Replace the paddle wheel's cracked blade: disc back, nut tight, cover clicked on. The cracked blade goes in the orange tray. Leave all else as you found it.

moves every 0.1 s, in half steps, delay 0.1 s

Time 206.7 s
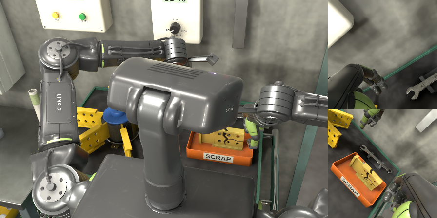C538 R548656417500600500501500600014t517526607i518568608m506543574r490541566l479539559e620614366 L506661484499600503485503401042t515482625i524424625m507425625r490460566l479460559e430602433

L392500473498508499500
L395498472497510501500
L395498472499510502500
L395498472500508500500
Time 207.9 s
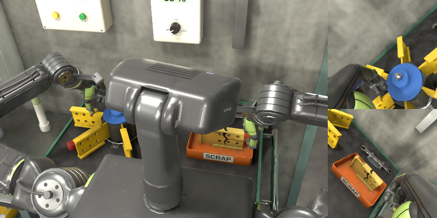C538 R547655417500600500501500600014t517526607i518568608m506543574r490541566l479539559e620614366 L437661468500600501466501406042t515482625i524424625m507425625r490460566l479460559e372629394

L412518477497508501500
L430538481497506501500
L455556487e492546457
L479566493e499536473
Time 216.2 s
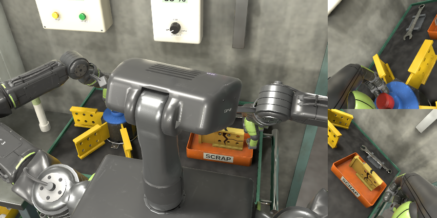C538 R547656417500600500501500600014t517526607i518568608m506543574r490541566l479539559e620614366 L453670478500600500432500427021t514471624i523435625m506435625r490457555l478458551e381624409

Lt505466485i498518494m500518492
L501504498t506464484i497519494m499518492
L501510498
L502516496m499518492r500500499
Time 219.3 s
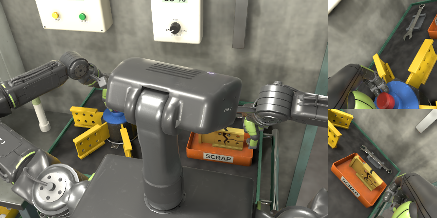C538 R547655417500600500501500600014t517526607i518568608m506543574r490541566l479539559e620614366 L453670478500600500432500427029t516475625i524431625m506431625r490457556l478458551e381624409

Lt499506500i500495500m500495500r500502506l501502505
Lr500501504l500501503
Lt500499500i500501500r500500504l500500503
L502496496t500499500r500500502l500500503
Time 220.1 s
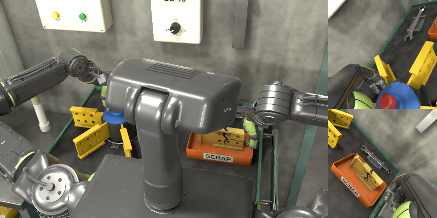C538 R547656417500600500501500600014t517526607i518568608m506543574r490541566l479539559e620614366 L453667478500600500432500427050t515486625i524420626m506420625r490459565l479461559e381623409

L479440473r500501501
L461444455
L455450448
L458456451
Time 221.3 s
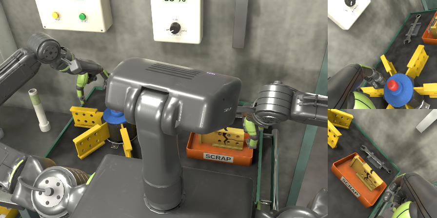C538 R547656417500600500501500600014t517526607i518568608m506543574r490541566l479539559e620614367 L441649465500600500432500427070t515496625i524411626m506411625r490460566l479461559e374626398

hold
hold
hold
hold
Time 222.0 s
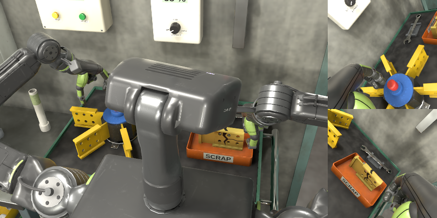C538 R547656417500600500501500600014t517526607i518568608m506543574r490541566l479539559e620614367 L441649465500600500432500427070t515496625i524411626m506411625r490460566l479461559e374626398

done
